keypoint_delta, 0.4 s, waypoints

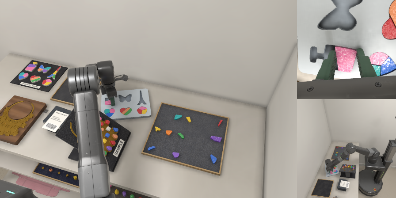R -214 1058 979, 0 100 0, 37 0 -93, 35. Base. Camera 1084, -1 73 68, 100 2 0

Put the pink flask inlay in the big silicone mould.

R500500500495500514505500486 B500500500
